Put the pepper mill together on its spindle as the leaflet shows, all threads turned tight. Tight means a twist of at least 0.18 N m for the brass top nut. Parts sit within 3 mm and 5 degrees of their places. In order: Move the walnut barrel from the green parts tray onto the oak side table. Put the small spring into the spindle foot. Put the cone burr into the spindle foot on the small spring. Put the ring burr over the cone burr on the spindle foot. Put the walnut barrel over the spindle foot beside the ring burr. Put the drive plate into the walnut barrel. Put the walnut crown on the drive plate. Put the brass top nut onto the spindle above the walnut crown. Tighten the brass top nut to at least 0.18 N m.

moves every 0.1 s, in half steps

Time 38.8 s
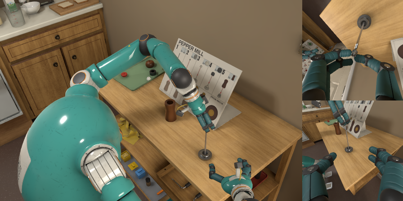C539 R548698401494537593600500507079t500451646i512548647m488548647e495724336 L543695446545588481496523597003t500512630i512490631m488494630e486644524

hold
hold
hold
L501502498503500500500
L500506497504500501500
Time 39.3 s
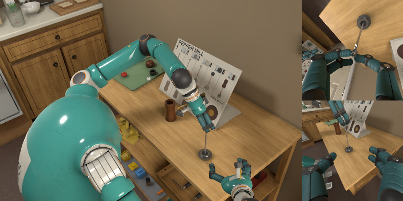C539 R548698401494537593600500507079t500451646i512548647m488548647e495724336 L543695446544588482496522598003t500512630i512490631m488494630e486644524

L498508499
L500510500
L500510500
L500508500
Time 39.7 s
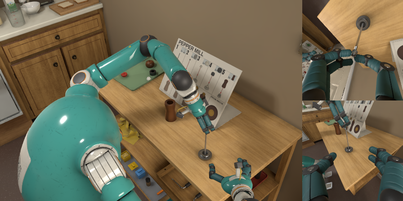C539 R548698401494537593600500507079t500451646i512548647m488548647e495724336 L543697446544588483496521598003t500512630i512490631m488494630e486645523

L500508500
L500508500
hold
hold
hold
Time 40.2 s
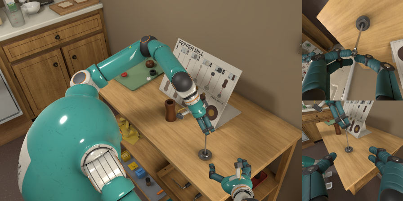C539 R548698401494537593600500507079t500451646i512548647m488548647e495724336 L543698446544588483496521598003t500512630i512490631m488494630e487646523

L498512499
L498524499
L500538500
L500550500
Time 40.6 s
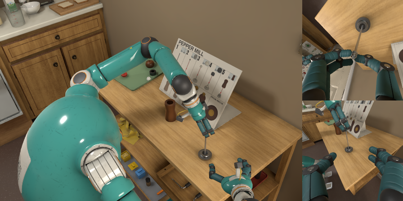C539 R548698401494537593600500507079t500451646i512548647m488548647e495724336 L543703446544588483496521598002t500512629i512491630m488494630e487648524

L500562500e508524499
L500564500t500498499i500501500m500501500e507524500
L500564500
L500566500
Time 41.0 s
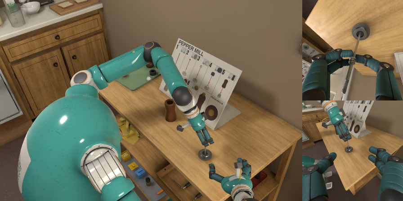C539 R548698401494537593600500507079t500451646i512548647m488548647e495724336 L543715446544588483496521598000t500510629i512493629m488494630e489654524

L500558500
L498550499i500501500
L498542499
L500534500
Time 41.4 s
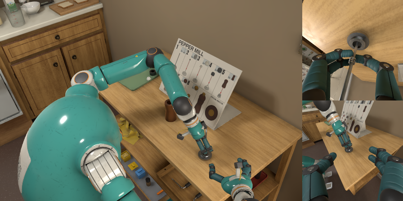C539 R548698401494537593600500507079t500451646i512548647m488548647e495724336 L543728446544588483496521598000t500510629i512493630m488495630e491661523

L500524500
L500516500
L498508499
L498504499
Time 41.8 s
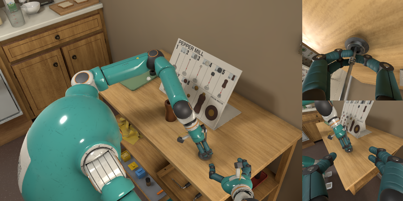C539 R548698401494537593600500507079t500451646i512548647m488548647e495724336 L543732446544588483496521598000t500510628i512493630m488495630e491663523

hold
hold
L500500500
hold
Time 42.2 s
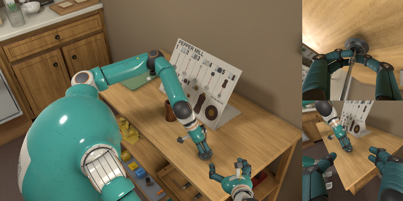C539 R548698401494537593600500507079t500451646i512548647m488548647e495724336 L543732446544588483496521598000t500510628i512493630m488495630e491663523

Lt500501500i500499500m500499500
Lt500503500i500498500m500497500
Lt500504500i500496500m500496500
Lt500505500i500495500m500495500
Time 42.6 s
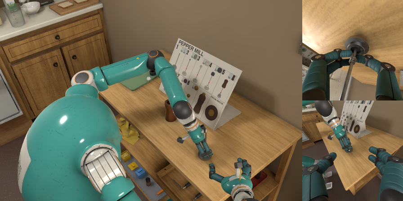C539 R548698401494537593600500507079t500451646i512548647m488548647e495724336 L543732446544588483496521598004t500513629i512491630m488492630e491663523

Lt500511501i500487501m500486501
Lt500511502i500487501m500485501
Li500489501
hold
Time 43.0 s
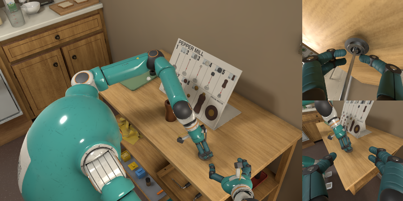C539 R548698401494537593600500507079t500451646i512548647m488548647e495724336 L543732446544588483496521598028t500523630i512478631m488478631e491663523

Lt500502500
hold
Lt500501499
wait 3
L500498500
hold
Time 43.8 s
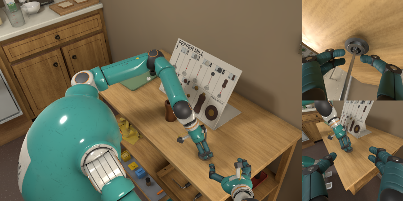C539 R548698401494537593600500507079t500451646i512548647m488548647e495724336 L543732446544588483496521598032t500525629i512476631m488476631e491663523

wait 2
L498498499
L486488499e497482500
L470474500
L452456511
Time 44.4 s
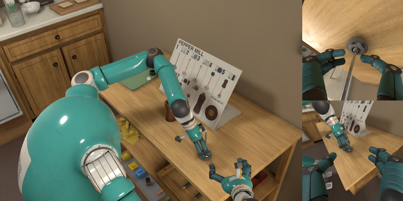C539 R548698401493537593600500507079t500451646i512548647m488548647e495724336 L540729446544588483496521598032t500525629i512476631m488476631e491660524

L440442530
L442440564502498501500
L451442593502492501500
L456448609502478501500e438456583
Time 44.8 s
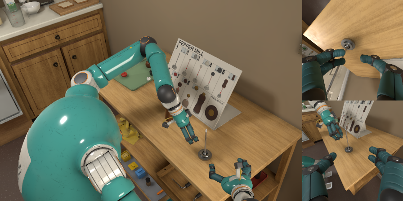C539 R548698401494537593600500507079t500451646i512548647m488548647e495724336 L528716458545588484493521598032t500525629i512476631m488476631e482652538

L456456612503462502500e437456571
L455466614505450504500e440462557
L458474613506444505500
L462482609506442505500
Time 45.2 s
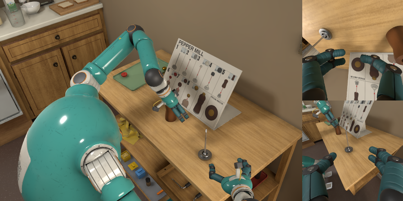C539 R548698401494537593600500507079t500451646i512548647m488548647e495724336 L519709480546589499466519592032t500525629i512476631m488476631e469644551

L461484606505440504500
L464490603503440502500
L466492599502440501500e449488535
L467496598502440501500
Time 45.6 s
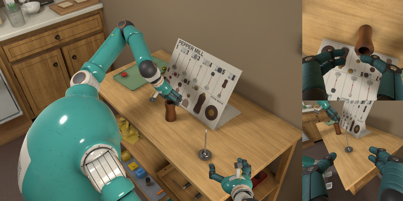C539 R548698401494537593600500507079t500451646i512548647m488548647e495724336 L509705505540589522426517565032t500525629i512476631m488476631e458641560

L466498597500442503500
L466500597500442503500
L467500595502442501500
L468502593502442501500
